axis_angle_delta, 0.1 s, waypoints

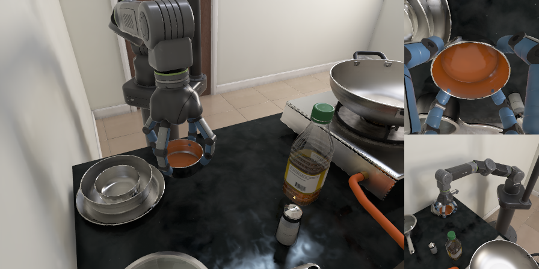R 566 403 967, 8 8 -99, 0 100 8, 89, tips 0 -55 146, 52 -2 146, 0 51 146, -52 -2 146. Camera 950 610 1323, -75 -31 -58, -37 93 -1

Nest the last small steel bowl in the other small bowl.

position: 4.4 -9.0 0.0; rotation: -0.57 0.82 -0.01 0.1; gripper: 7.5; thumb: 0.0 0.5 -0.1; index: -1.7 0.3 -0.2; middle: 0.0 -1.5 -0.3; ring: 1.7 0.2 -0.3
